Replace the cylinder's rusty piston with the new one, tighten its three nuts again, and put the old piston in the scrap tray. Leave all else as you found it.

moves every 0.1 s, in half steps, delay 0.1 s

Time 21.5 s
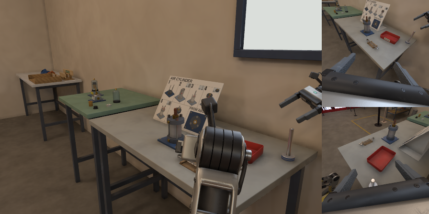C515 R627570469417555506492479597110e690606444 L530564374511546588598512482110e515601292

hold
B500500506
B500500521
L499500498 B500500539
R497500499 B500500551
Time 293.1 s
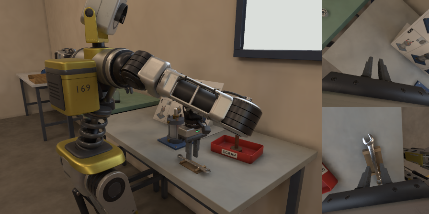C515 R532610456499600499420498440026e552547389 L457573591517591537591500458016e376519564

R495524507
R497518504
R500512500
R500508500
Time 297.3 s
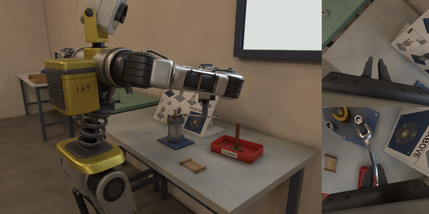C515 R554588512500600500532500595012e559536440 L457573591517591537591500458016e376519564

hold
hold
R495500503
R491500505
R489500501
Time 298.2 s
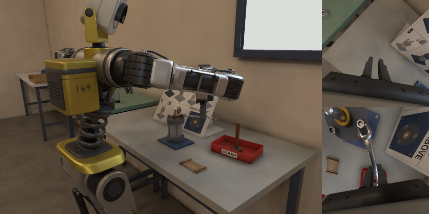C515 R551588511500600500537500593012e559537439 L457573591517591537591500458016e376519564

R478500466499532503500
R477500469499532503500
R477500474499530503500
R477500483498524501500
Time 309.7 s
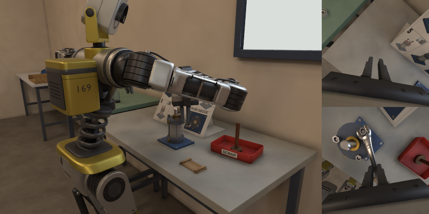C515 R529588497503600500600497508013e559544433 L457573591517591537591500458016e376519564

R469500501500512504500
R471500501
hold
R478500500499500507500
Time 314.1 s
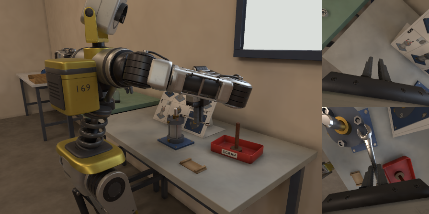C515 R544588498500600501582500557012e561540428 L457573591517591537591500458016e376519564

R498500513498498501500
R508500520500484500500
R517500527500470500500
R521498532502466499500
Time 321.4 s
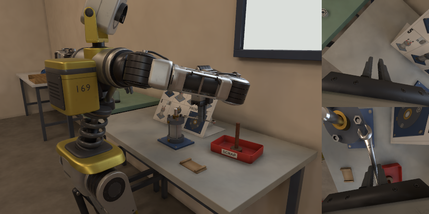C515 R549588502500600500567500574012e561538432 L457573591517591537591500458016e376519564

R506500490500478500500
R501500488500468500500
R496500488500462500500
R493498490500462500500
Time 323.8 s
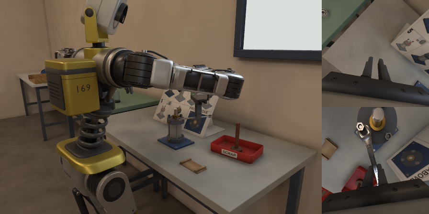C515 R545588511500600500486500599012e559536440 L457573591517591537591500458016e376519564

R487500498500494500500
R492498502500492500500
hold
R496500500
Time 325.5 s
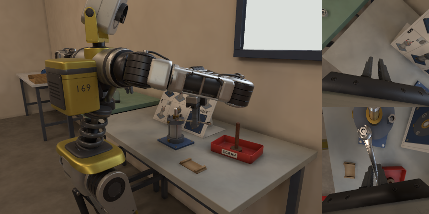C515 R540588494501600501557498582012e561539426 L457573591517591537591500458016e376519564

R445500455497572504500
R446500465498560505500
R451500476498548505500
R455500483498538505500
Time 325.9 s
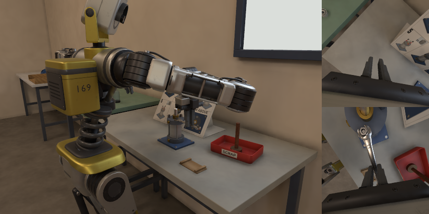C515 R532588486502600501589497546012e561541421 L457573591517591537591500458016e376519564

R459500487498532505500
R477500494
R496500500498500505500
hold
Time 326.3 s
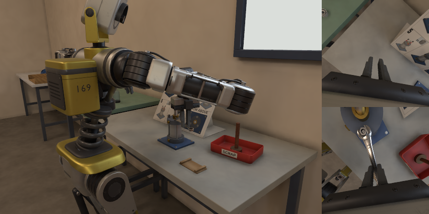C515 R528588484502600500596498529013e560543421 L457573591517591537591500458016e376519564

R498500501
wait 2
R496500500
R491500500501504502500
R486500499501506502500
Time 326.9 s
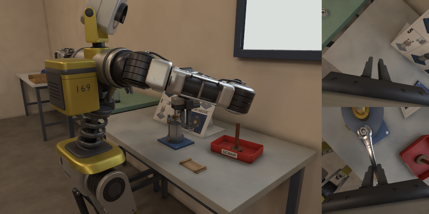C515 R528588484501600500595499530012e560542421 L457573591517591537591500458016e376519564

R483500498499508503500
R478500496499508503500
R475500495499508503500
R473500496499508503500
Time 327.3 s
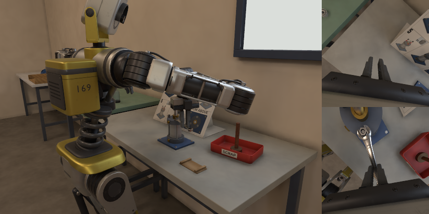C515 R528588484502600500597498525013e560543421 L457573591517591537591500458016e376519564

R473500496500510504500
R471500497498512505500
R471500497498512505500
R470500498500512504500
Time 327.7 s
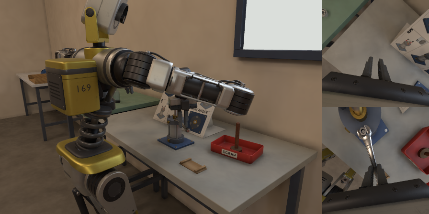C515 R526588484502600500599498517013e560544422 L457573591517591537591500458016e376519564

R470500498500512504500
R470500500501512506500
R470500500501510506500
R469500501501512506500
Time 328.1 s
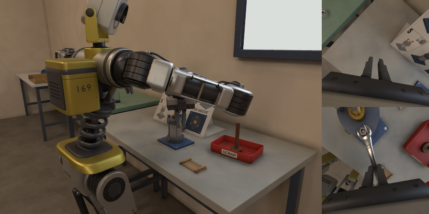C515 R523588483503600500600497507013e560544423 L457573591517591537591500458016e376519564

R469500501501512506500
R470498502501512506500
R468498503501510506500e499498514
R468498503501512506500e499492516
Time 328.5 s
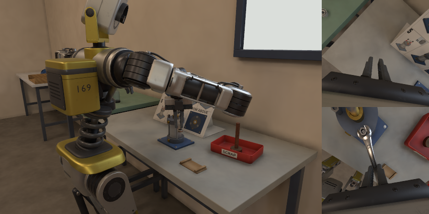C515 R521588483503600500600497497013e559545424 L457573591517591537591500458016e376519564

R468500503501512506500e500492513
R469500505501512506500e500494513
R469500505501510506500e497502515
R467500506501510506500
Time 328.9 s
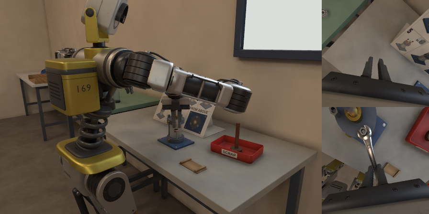C515 R519588483503600500599497488013e560543426 L457573591517591537591500458016e376519564

R468498508501512506500
R468498508501512506500
R466500509501512506500
R467500511501512506500
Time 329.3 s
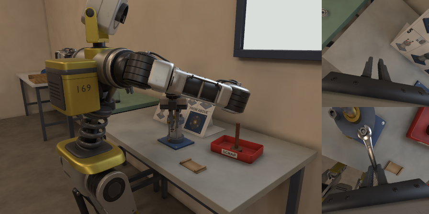C515 R517588483503600499598497478013e559544428 L457572591517591537591501458016e376519564

R467500511502510508500e497500515
R468500512504510507500e498492517
R468500512504512507500e498492517
R466498513504512507500e496498518
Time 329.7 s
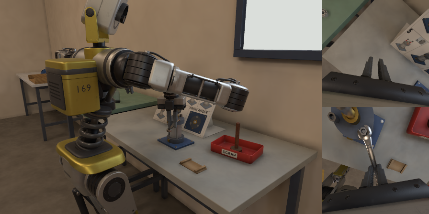C515 R514588484503600499595497469013e559543431 L457572591517591537591501458016e376519564

R467498515504512507500e494502519
R467498515504510507500
R470498516504510507500
R468498517504510507500
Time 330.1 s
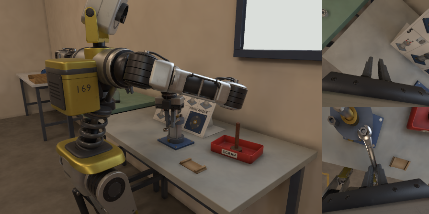C515 R512588485503600498592497460013e559543433 L457572591517591537591501458016e376519564

R468498517504512507500
R469498519504512507500
R469498519504512507500
R468498521505512506500
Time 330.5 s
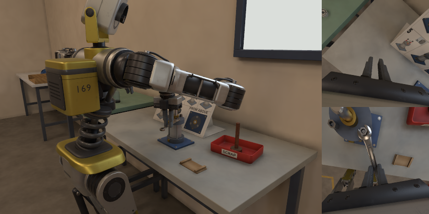C515 R511588485503600498588497453013e558543435 L457572591517591537591501458016e376519564

R468500521505512506500e494500519
R469498523505512506500e497492520
R469498523505510506500e497490520
R470498525505510506500e497492520
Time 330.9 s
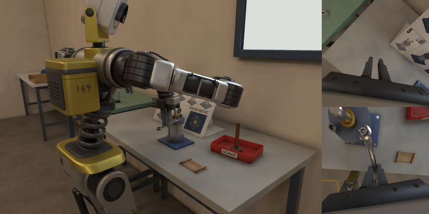C515 R508588487503600497582496443013e558543438 L457572591517591537591501458016e376519564

R470498525505512506500e497502515
R471498527506512508500
R471498527506512508500
R472498528506512508500
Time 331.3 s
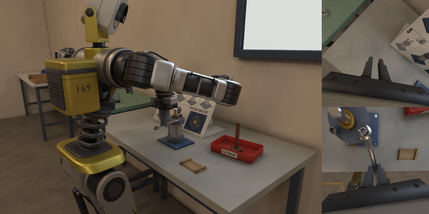C515 R507588488503600497577496436013e557542441 L457572591517591537591501458016e376519564

R472498528505512506500
R473498530507512505500
R473498530508512507500
R476498531508512507500
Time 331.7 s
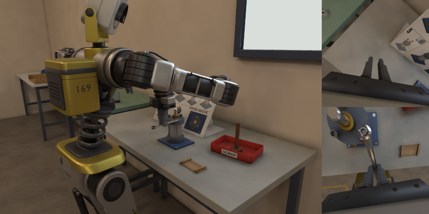C515 R505588489503600496570495429013e556542444 L457572591517591537591501458016e376519564

R476498531508512507500
R475498534508512507500
R475498534507512505500
R476498535507512505500
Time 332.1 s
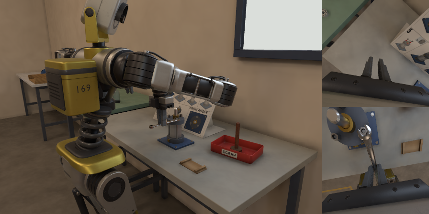C515 R504588491503600496564496424013e555543446 L457572591517591537591501458016e376519564

R477498534510512506500e494496514
R478498536510512506500e499488514
R478498536510512506500e499486514
R479496538510512506500e493492517
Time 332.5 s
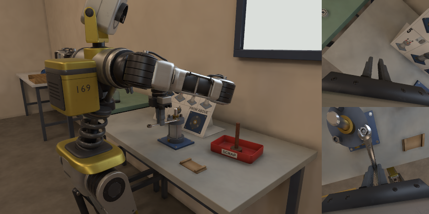C515 R502588492503600496557495418013e554542448 L457572591517591537591501458016e376519564

R479496538510512506500e492498515
R480496540510514506500
R480496540510514506500
R483496541509512504500
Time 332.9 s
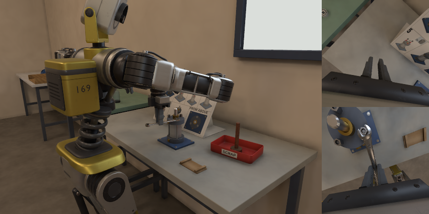C515 R501588495502600496548495412013e554541450 L457572591517591537591501458016e376519564

R483496541509512504500
R484496542512514505500
R484496542512514505500
R486496541512510505500
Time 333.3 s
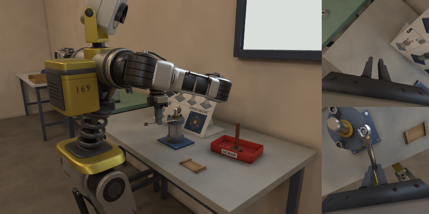C515 R500588496502600495539495408013e552541452 L457572591517591537591501458016e376519564

R498500505500498500500
hold
hold
hold
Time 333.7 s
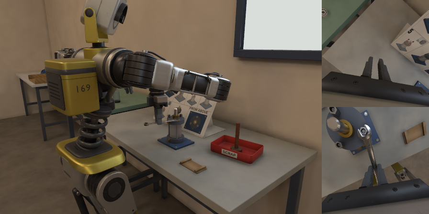C515 R500589496503600493540493409012e552541452 L457573591517591537591500458016e376519564

hold
hold
R495498516505504502500
R491498525509506504500
R489498535514506504500
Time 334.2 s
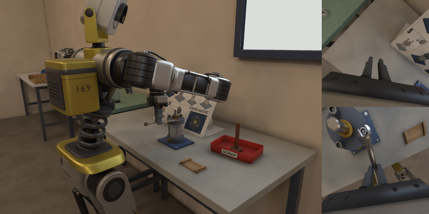C515 R500589496502600494540493408012e552541453 L457572591517591537591500458016e376519564

R486496541514506506500
R487496543514506506500
hold
hold
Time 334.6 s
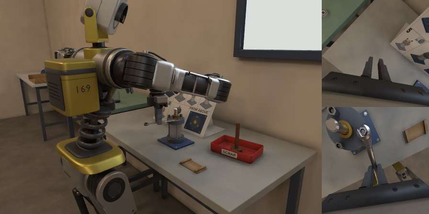C515 R500589496502600495538494408013e552542453 L457572590517591537591501458016e376519564

R491496530514498504500
R495496516514490506500
R500496504512486505500
R504496495508482503500
R505498493
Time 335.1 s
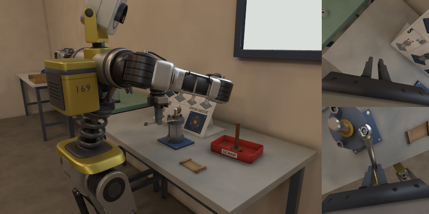C515 R500588496500600499542499409013e554542450 L457572591517591537591500458016e376519564

hold
L502500499
R501500502
hold
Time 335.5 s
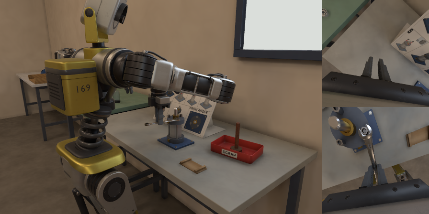C515 R500588495499600501547501412013e555541448 L457573591517591537591500458016e376519564

R500500500 L498500501
R497500499499500498500
R495500496
R492500493
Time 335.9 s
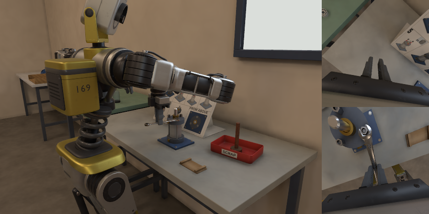C515 R500588495500600500547500412012e555541448 L457572591517591537591500458016e376519564

R491500491
R492500493
R492500493
R493500495
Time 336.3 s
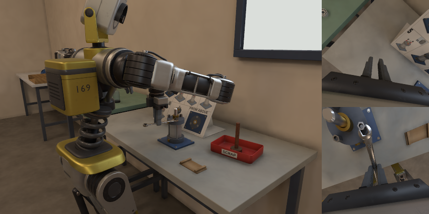C515 R499588493500600500547500412012e554542448 L457572591517591537591500458016e376519564

hold
hold
R500498500
R495498496
R494498492500502500500
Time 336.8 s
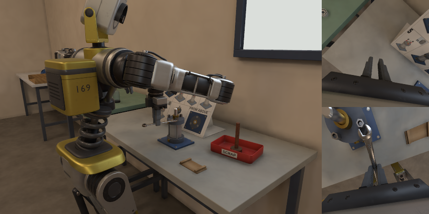C515 R498588493500600500547500412012e554542448 L457572591517591537591500458016e376519564

R494500492
R493500495
R489500501
R481498508500498500500
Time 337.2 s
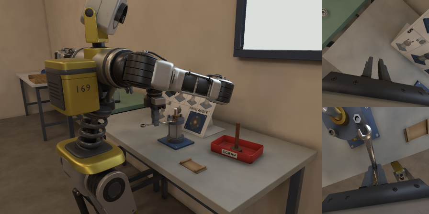C515 R496588491500600500546500411012e554542449 L457572591517591537591500458016e376519564

R476498519500494500500
R475500529500492500500
R478500536500492500500
R483500536500492500500
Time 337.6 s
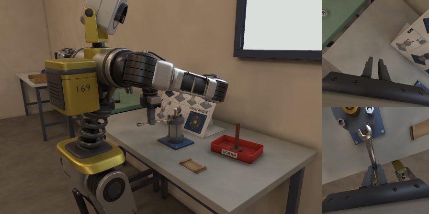C515 R491588496500600500550500414012e551543455 L457572591517591537591500458016e376519564

R491500525
R497500515502498499500
hold
R501498502
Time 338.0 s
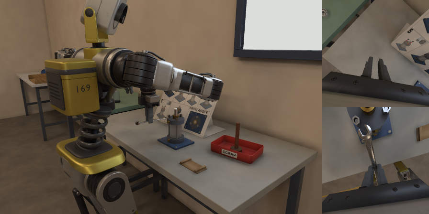C515 R489588501500600500553500415012e548542459 L457572591517591537591500458016e376519564

hold
hold
R503500505
R503502510
R506502508
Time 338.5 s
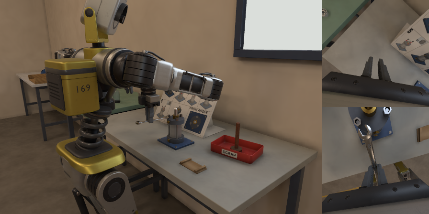C515 R490588502500600500553500415012e548542460 L457572591517591537591500458016e376519564

R510500502500496500500
R520498492500484500500
R529498482500472500500
R534500478500466500500
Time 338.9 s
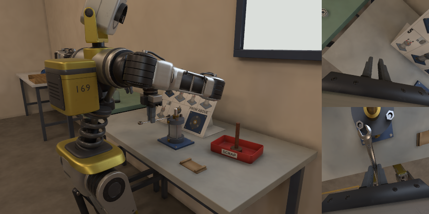C515 R492588501500600500561500420012e549542458 L457572591517591537591500458016e376519564

R534500478501466497500
R534500482501468497500
R532500488501470497500
R529500494501474497500
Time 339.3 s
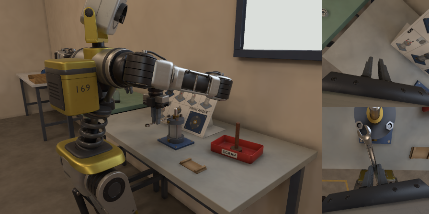C515 R498588496499600500580501440012e553540451 L457572591517591537591500458016e376519564

R522500502501482497500
R514500509501492497500
R507500510499496498500
R506500508499496498500
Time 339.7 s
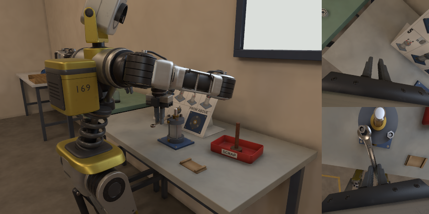C515 R501588497500600501587500451012e555539448 L457572591517591537591500458016e376519564

R507500505500492500500
hold
hold
hold
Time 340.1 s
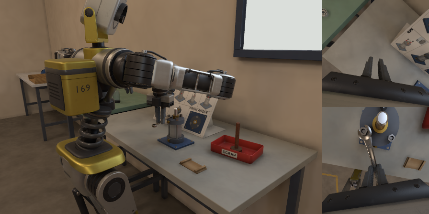C515 R502588497500600500589500454012e555538449 L457572591517591537591500458016e376519564

R500500504502502499500
R496500505502506499500
R484500513500522500500
R471498522500540500500
R465500532502552499500
